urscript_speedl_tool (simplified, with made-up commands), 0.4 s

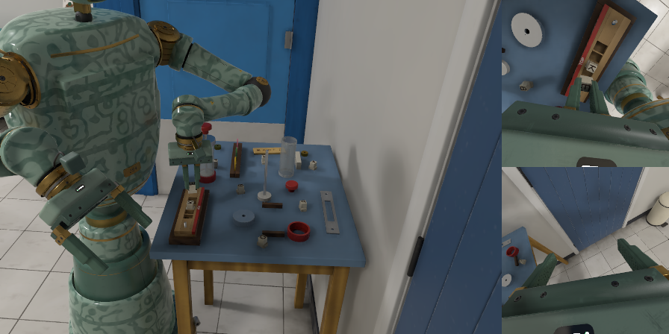R -194 450 514, 72 63 -28, -36 0 -93, 110. L -142 615 946, 1 100 -1, -98 1 -19, 16. Base. Camera 717, 2 51 86, 100 -3 0

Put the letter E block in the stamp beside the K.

right: speedl(in_tool([0.000, 0.000, 0.000, 0.00, 0.00, 0.00]), a=5)
right: rq_move(0)
left: speedl(in_tool([-0.003, 0.007, 0.002, 0.00, 0.00, 0.16]), a=5)
left: rq_move(255)
set_base([0.000, 0.000, 0.000])
